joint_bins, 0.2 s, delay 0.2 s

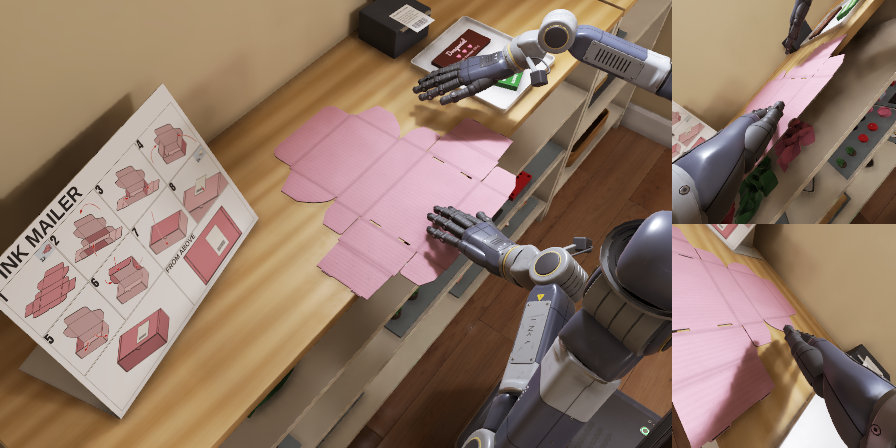R joints 64 52 -75 87 67 -58 -19, 552 -243 820, 8 11 -99, 84 52 13, 29, tips 55 104 74, 26 141 100, 4 153 102, -18 145 97, -39 122 87. L joints 76 33 -141 125 -27 -69 59, 351 42 782, 30 -3 -95, -90 32 -29, 28, tips 55 -104 74, 27 -141 100, 4 -153 102, -17 -145 98, -40 -122 87. Torso joints 514. Base. Camera 82 767 1816, 38 -48 -79, -77 -63 1

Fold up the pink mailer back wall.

107 131 145 85 167 124 64 75 128 128 128 128 128 128 128 128 128 128 128 128 128 128 128 127 128 129 128 128 127 128 75 128 128 128 128 128 128 128 128 128 128 128 128 128 128 128 128 128 128 128
